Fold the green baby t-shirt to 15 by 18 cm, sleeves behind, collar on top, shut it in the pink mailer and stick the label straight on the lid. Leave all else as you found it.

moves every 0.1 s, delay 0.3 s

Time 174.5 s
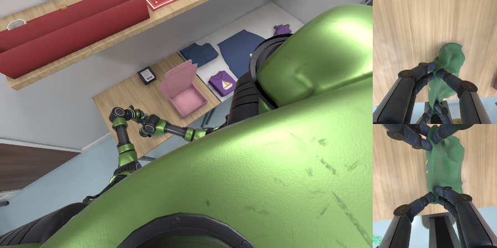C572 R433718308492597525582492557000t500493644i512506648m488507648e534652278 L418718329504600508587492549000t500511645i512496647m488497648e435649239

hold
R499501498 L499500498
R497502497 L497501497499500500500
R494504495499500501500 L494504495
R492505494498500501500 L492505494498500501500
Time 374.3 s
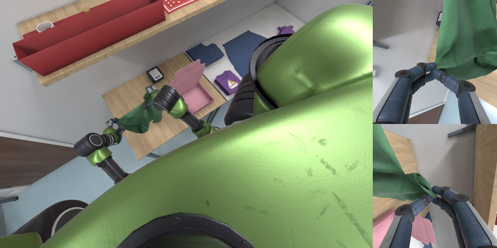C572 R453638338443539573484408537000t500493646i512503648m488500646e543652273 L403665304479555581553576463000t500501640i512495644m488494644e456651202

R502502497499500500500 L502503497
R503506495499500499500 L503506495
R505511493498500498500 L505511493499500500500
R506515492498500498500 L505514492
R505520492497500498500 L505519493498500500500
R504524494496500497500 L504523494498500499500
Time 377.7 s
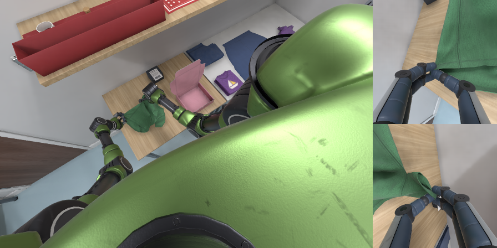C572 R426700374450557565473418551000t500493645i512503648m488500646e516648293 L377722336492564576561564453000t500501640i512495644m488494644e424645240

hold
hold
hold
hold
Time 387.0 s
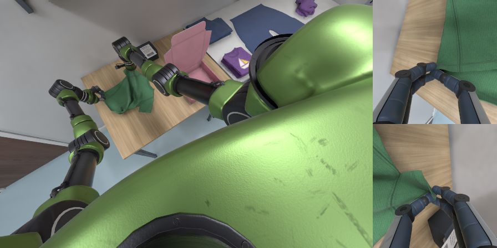C572 R402673413456571556465430562000t500494645i512503648m488499646e483609333 L360681363495574567562555444000t500501640i512495644m488494644e407625268

R504510494
R503507495
R502504496
hold
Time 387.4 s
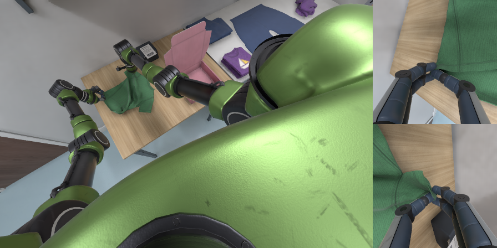C572 R403676412457571556465430562000t500493645i512503648m488499646e483610333 L360681363495574567562555444000t500501640i512495644m488494644e407625268

hold
hold
hold
Rt500522487i500481489m500486491
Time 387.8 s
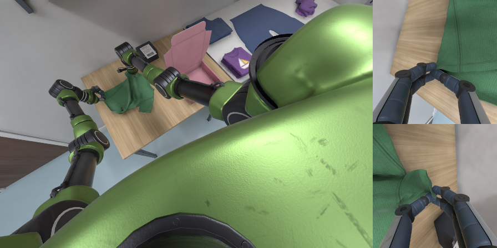C572 R403678411456571556465430562000t500493645i512503648m488499646e484612332 L360681363495574567562555444000t500501640i512495644m488494644e407625268

Rt500507495i500497496m500501497
Rt500489499i500513498m500516500
Rt500483501i500520500m500521501
Rt500480502i500519500m500522502
Rt500489501i500511500m500513501
Rt500497500i500503499m500505500
hold
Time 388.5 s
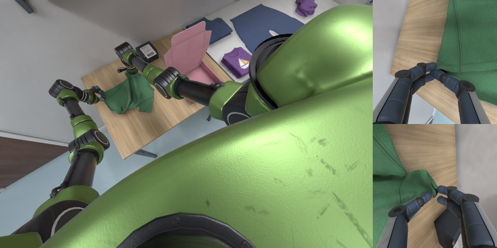C572 R403678411456571556465430562017t500482645i512517647m488515646e484612332 L360681363495574567562555444000t500501640i512495644m488494644e407625268

Ri500499500
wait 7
R503494497499501500500
R505489495499502500500
R507483491498503500500
R508479488498504500500
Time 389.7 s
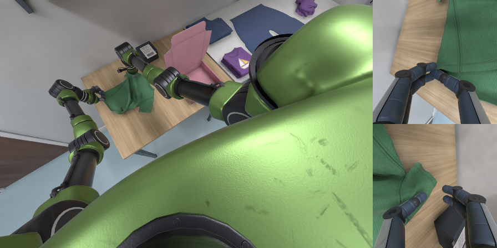C572 R403678411456571556465430562030t500476645i512523646m488523646e484612332 L360681363495574567562555444000t500501640i512495644m488494644e407625268

R511477485497505500500
R513478482497507500500
R514482479495510500500
R514487478494513501500
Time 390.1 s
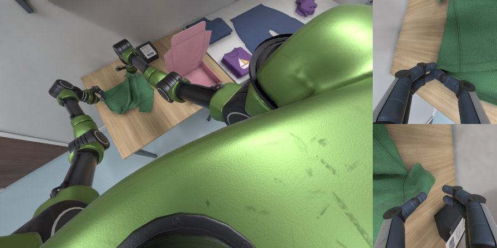C572 R405673408458572556467431565030t500476645i512523646m488523646e486616329 L360681363495574567562555444000t500501640i512495644m488494644e407625268

R514490478493515501500
R514492477493516501500
R513493476493516501500
R513493475493516501500
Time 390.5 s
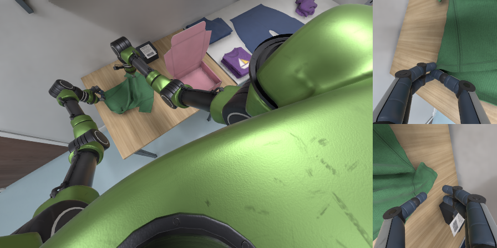C572 R409666402464575556475435572030t500476645i512523646m488523646e489622325 L360681363495574567562555444000t500501640i512495644m488494644e407625268

R514494475493515501500
R514494475493515502500
R514496474493515502500
R514497473493516501500
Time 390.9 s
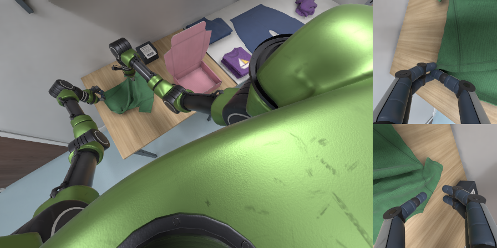C572 R414664393474579555491441580030t500476645i512523646m488523646e491627321 L360681363495574567562555444000t500501640i512495644m488494644e407625268

R513498475494514501500
R511498479494512501500
R509498483496509501500
R507499488497507500500
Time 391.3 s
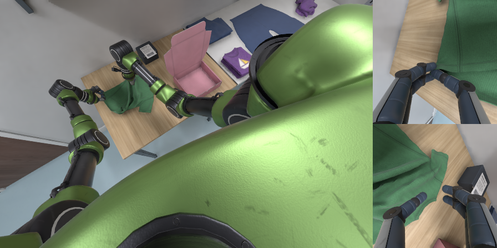C572 R419663383484584552510449585030t500476645i512523646m488523646e494631317 L360681363495574567562555444000t500501640i512495644m488494644e407625268

R505500492
hold
R501499499
hold
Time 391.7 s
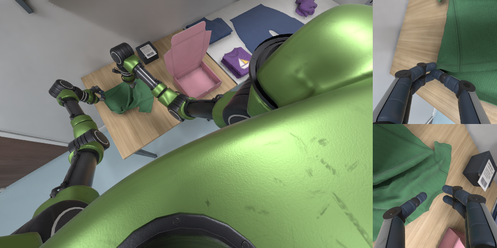C572 R422662377489586549520453586030t500476645i512523646m488523646e496634314 L360681363495574567562555444000t500501640i512495644m488494644e407624269

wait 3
R500499500
hold
hold
R501500500
hold
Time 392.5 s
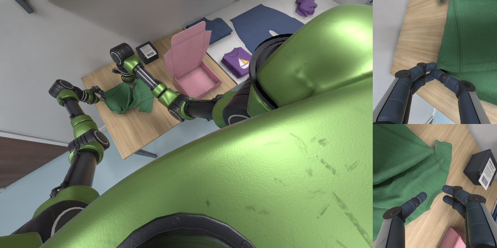C572 R422662377490587549520454586030t500476645i512523646m488523646e496634314 L360681363495574567562555444000t500501640i512495644m488494644e407624269

hold
R504501498499500500500t500504500i500496500m500496500
R508503496t500505500m500495500
R512506495498500500500t500505500i500496500
R515509494t500505500i500496500m500495500
R518513492498500500500t500505500i500496500m500495500
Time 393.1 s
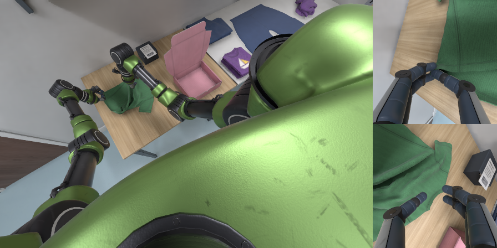C572 R422663377490587549520454586028t500477645i512522646m488522646e496634314 L360681363495574567562555444000t500501640i512495644m488494644e407624269

R519516491497500500500t500505500i500496500m500495500
R519518492497500499500t500505500i500496500m500495500
R517520493497500499500t500505500i500496500m500495500 Li500513493
R514521494497500499500t500505500i500496500m500495500
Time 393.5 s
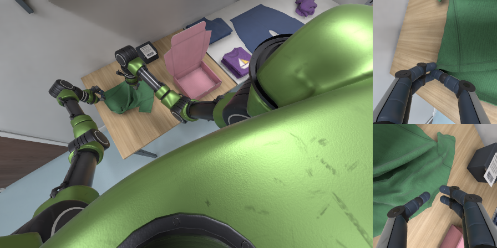C572 R427666375490588547520455587016t500483645i512517646m488516647e500637312 L360681363495574567562555444000t500501640i512495644m488494644e407624269

R510521496497500500500t500505500i500495500m500495500
R506522497497500500500t500505500i500495500m500495500
R503522498t500504500i500495500m500495500
R502521499i500495500
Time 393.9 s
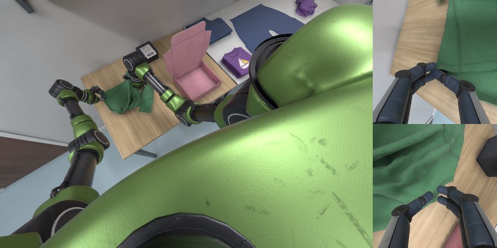C572 R432672373491589544520458589006t500488645i512513646m488511647e505640310 L360681363495574567562555444000t500501640i512495644m488494644e407624269

R501519499t500503499i500498499m500498499
R501515499t500511495i500493497m500492496
R501511499500500500500t500519489i500487493m500485492
Rt500519489i500485493m500484492
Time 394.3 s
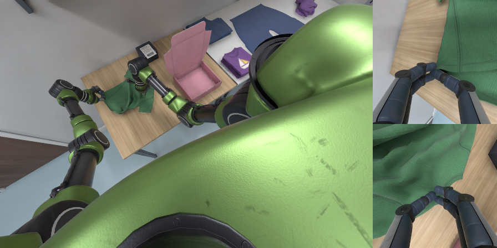C572 R434681372491591541520461590000t500494646i512507647m488505647e506641309 L360681363495574567562555444000t500501640i512495644m488494644e407624269

Rt500511494i500491496m500490496
Rt500517490i500486493m500485492
Rt500519488i500485492m500483491
hold
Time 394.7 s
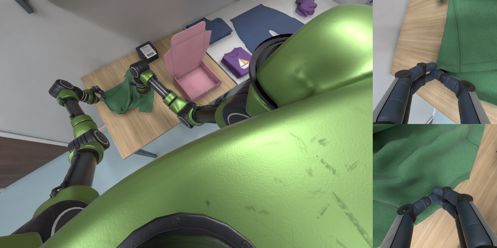C572 R434686372491591541520461590000t500499643i512504645m488503645e507642308 L360681363495574567562555444000t500501640i512495644m488494644e407624269

Ri500485492
R502499500
R503499501
R505500502
R507500503
R509499504
R510499505
R511499505
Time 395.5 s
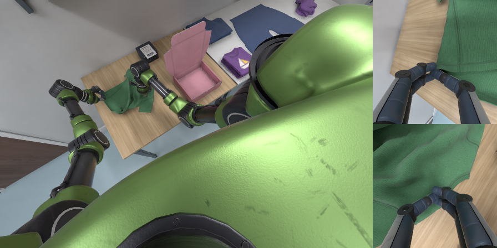C572 R435686372491591541520461590000t500500643i512503645m488502645e507642308 L360681363495574567562555444000t500501640i512495644m488494644e407624269

R511500505
R511500505
R511500506
R511499506
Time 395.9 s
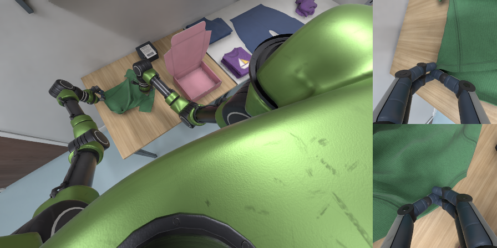C572 R438686374491591541520461590000t500500643i512503645m488502645e509643308 L360681363495574567562555444000t500501640i512495644m488494644e407624269

R511499505
R509499504
R508500504
R507499504
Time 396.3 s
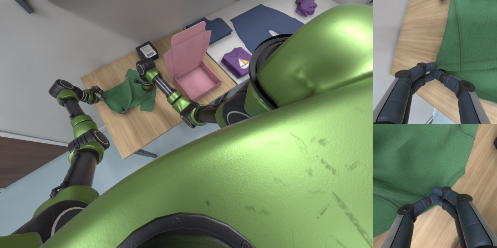C572 R442686376491591541520461590000t500500643i512503645m488502645e511643309 L360681363495574567562555444000t500501640i512495644m488494644e407624269

hold
R503499501
hold
hold
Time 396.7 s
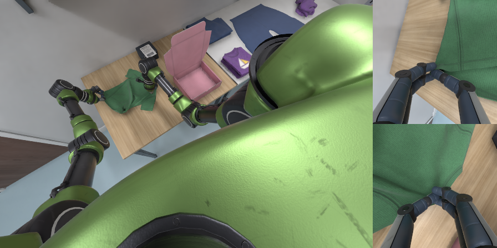C572 R444686378491591541520461590000t500500643i512503645m488502645e512643309 L360681363495574567562555444000t500501640i512495644m488494644e407624269

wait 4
Lt500489494i500511494m500511494
Lt500501500i500501499m500501499
Lt500516505i500488502m500488502
Lt500522505i500483502m500483502
Lt500523505i500483502m500483502
Lt500511502i500491501m500491501
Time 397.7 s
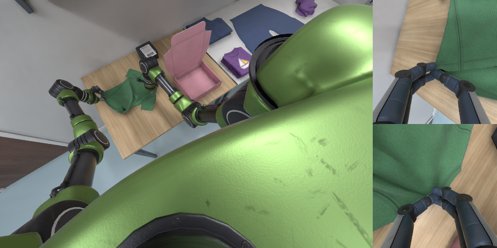C572 R445686378491591541520461590000t500500643i512503645m488502645e512643309 L360681363495574567562555444000t500501640i512494644m488494644e407624269

Lm500497500
Lt500499500
hold
hold
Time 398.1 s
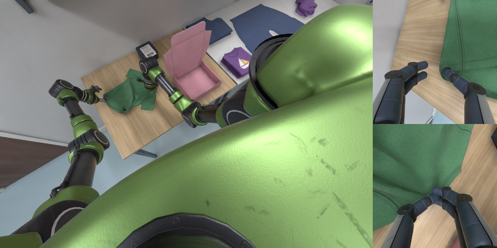C572 R445686378491591541520461590000t500500643i512503645m488502645e512643309 L360681363495574567562555444031t500525646i512477647m488477646e407624269

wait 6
L500497498t500503500i500497500m500497500
L498495497500499500500t500505500i500495500m500495500
L496493496
L494492494
L493490493500499499500
L493488491
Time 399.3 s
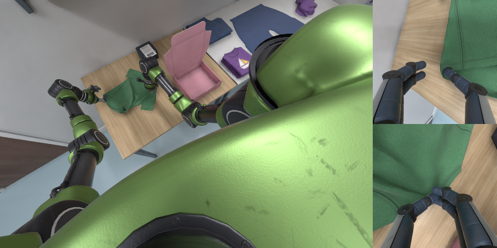C572 R445686378491591541520461590000t500500643i512503645m488502645e512643309 L360680363495574567563555444037t500527646i512474647m488474646e407625268

L493487491500498498500
L494488491
L495488493500498499500
L497488494500497498500
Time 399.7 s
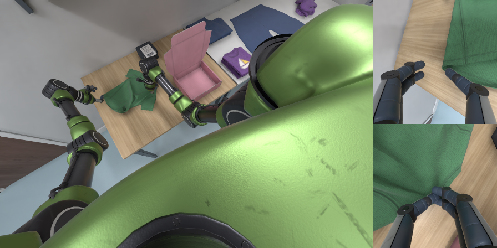C572 R445686378491591541520461590000t500500643i512503645m488502645e512643309 L357678361495574567564554445040t500529646i512472647m488472646e406625267

L499488495499492495500
L501488495498486491500
L503488494497482489500
L505487492497480488500
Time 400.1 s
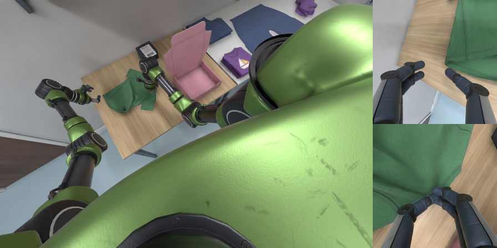C572 R445686378491591541520461590000t500500643i512503645m488502645e512643309 L355674358494574567566553447040t500529646i512472647m488472646e405625266

L507487491496480488500
L509487490496480488500
L510487490496480488500
L512488489497480488500
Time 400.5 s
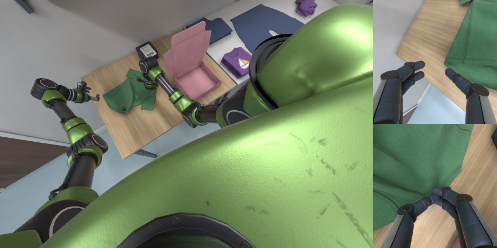C572 R445686378491591541520461590000t500500643i512503645m488502645e512643309 L356669356490578562583541462040t500529646i512472647m488472646e405626265

L513488489497480488500
L514489488497480488500
L514489488497481488500
L515491487497481488500
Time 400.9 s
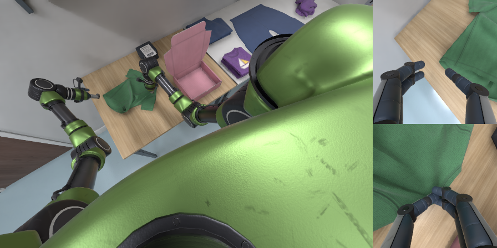C572 R445686379491591541520461590000t500500643i512503645m488502645e512643309 L359665352487582555595526483040t500529646i512472647m488472646e407629262

L515492488497480488500
L515494488496480488500
L515495489496480488500
L514496490496480488500
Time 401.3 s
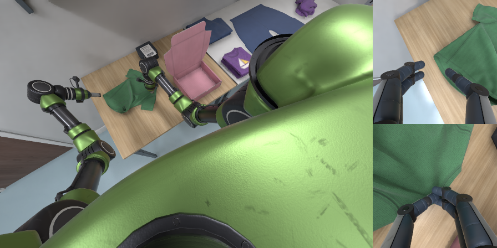C572 R445686379491591541520461590000t500500643i512503645m488502645e512643309 L364662348487586549599512506040t500529646i512472647m488472646e410633259

L514497490497480490500
L514498491496480492500
L514499491496480493500
L514499491495480494500
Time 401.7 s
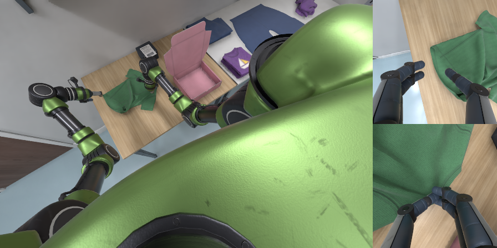C572 R445686379491591541520461590000t500500643i512503645m488502645e512643309 L368660345488590542596500528040t500529646i512472647m488472646e414637255

L515499491496479494500
L515499491496479494500
L515499491496479494500
L515499491495480494500
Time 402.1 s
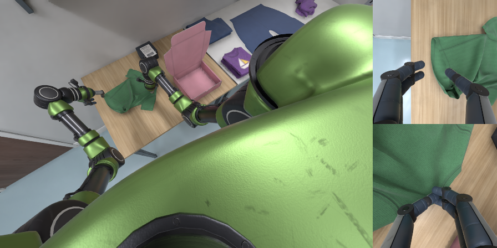C572 R445686379491591541520461590000t500500643i512503645m488502645e512643309 L373660341487593533584493554040t500529646i512472647m488472646e418640252

L515499491495480494500
L515499491495480494500
L515499491496480494500
L516499491496480494500
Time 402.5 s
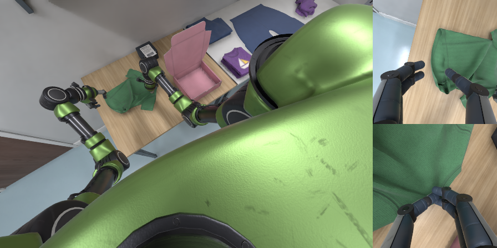C572 R445686379491591541520461590000t500500643i512503645m488502645e512643309 L379660338487596524567490574040t500529646i512472647m488472646e423643250

L516499491496479494500
L516499492495480494500
L515499492496482494500
L513499494496485495500
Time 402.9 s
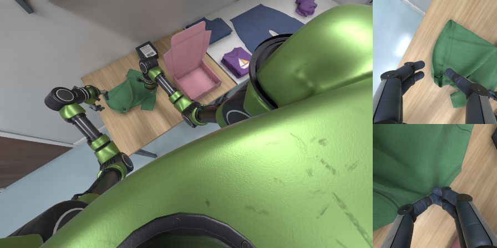C572 R445686379491591541520461590000t500500643i512503645m488502645e512643309 L383660335489598517548490587040t500529646i512472647m488472646e427645247

L510499495497488496500
L507500496498491498500
L505500497499495499500
hold
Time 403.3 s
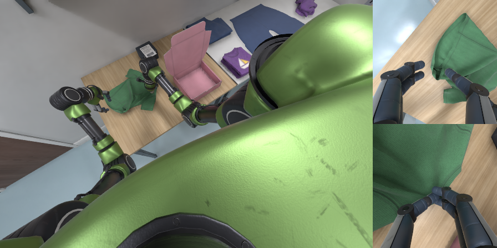C572 R445686379491591541520461590000t500500643i512503645m488502645e512643309 L389660332494599509524493597040t500529646i512472647m488472646e430646246

L501499499
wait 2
L501502499t500495500i500505500m500504500
L502505498499501499500
L504510497498503499500m500504500
L504513497498504499500t500494498i500504499m500504499
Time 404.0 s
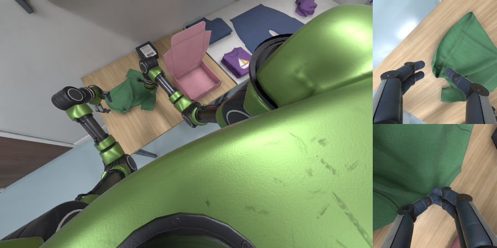C572 R445686379491591541520461590000t500500643i512503645m488502645e512643309 L390660331495600507518494598040t500529646i512472647m488472646e431647246

L505517496497505499500t500499500i500501500m500502500
L505521496497506498500t500501500
L505523496497507498500m500500501
L504524497497506498500
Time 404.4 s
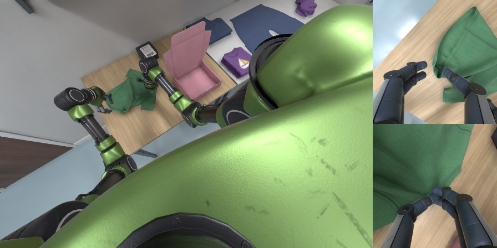C572 R445686379491591541520461590000t500500643i512503645m488502645e512643309 L391663331496600505521495598029t500523645i512477646m488476646e431647245

L502524498497505498500
L502523499498504499500
L501521499
L501518499500501500500
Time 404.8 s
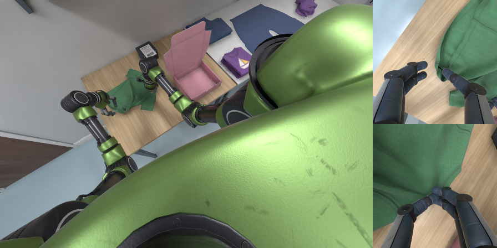C572 R445686379491591541520461590000t500500643i512503645m488502645e512643309 L393671330498600502528499596030t500524645i512477647m488477647e432647244

L501514499
L500509499
L500505500
hold
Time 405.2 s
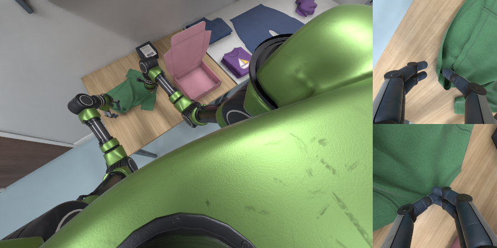C572 R445686379491591541520461590000t500500643i512503645m488502645e512643309 L393679329500600500532500595030t500524645i512477647m488477647e432648243

L501500500
L501499499
hold
hold
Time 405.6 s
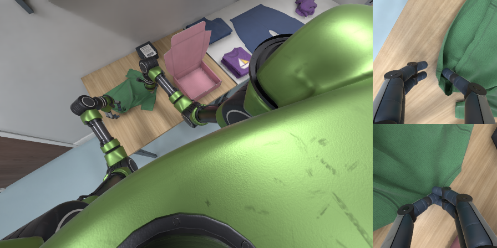C572 R445686379491591541520461590000t500500643i512503645m488502645e512643309 L393682330500600500532500595030t500524645i512477647m488477647e433648242

hold
L500501499
L500503499
L501505499
L501505499
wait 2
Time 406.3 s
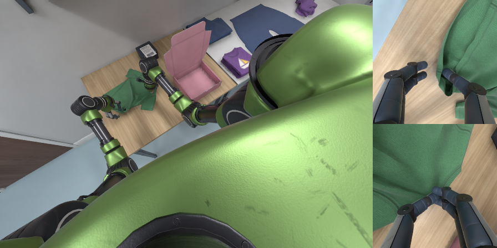C572 R445686379491591541520461590000t500500643i512503645m488502645e512643309 L393682329500600500532500595030t500524645i512477647m488477647e433648242

hold
L501499500t500496500i500504500m500505500
L502499502t500495500i500505500
L502499503t500495500i500505500m500506500
L502500504t500495500i500505500m500506500
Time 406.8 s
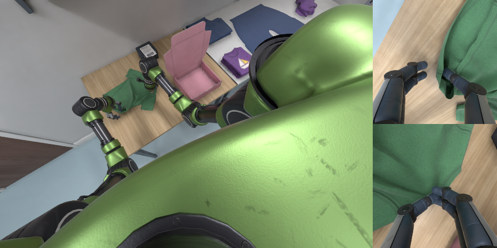C572 R445686379491591541520461590000t500500643i512503645m488502645e512643309 L393684329500600500531500595030t500524645i512477647m488477647e433648242

L502500504t500495500i500505500m500506500
L502499504t500495500i500505500m500506500
L502499503t500495500i500505500m500506500
L502499503t500495500i500505500m500506500
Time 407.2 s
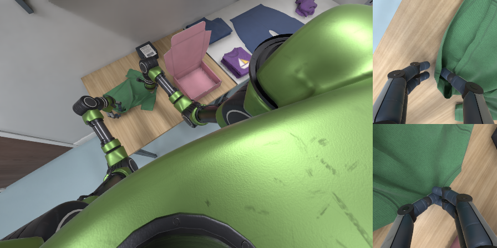C572 R445686379491591541520461590000t500500643i512503645m488502645e512643309 L393684330500600500532500595018t500518645i512483647m488484647e433648242

L502499503t500495500i500505500m500506500
L502499503t500495500i500505500m500506500
L501499502t500495500i500505500m500506500
Lt500495500i500506500m500506499
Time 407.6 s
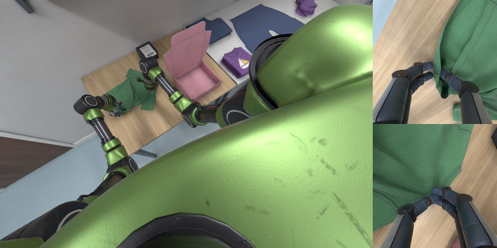C572 R445686379491591541520461590000t500500643i512503645m488502645e512643309 L394684332500600500531500595006t500512645i512489647m488491647e433648243

Lt500495500i500506500m500505499
Lt500494499i500506499
Lt500489495i500509496m500511496
Lt500479489i500516492m500519491
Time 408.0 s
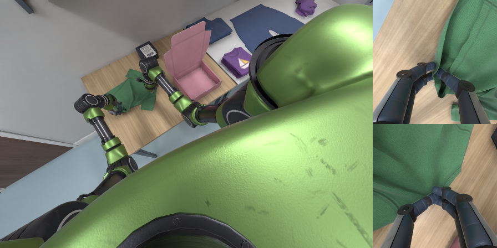C572 R445686379491591541520461590000t500500643i512503645m488502645e512643309 L394684333500600500531500595000t500508646i512493647m488495648e432647244

Lt500472482i500522487m500524486
Lt500473483i500522488m500523487
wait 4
L501498498500498499500
L500497496501497497500
L500496493502494495500
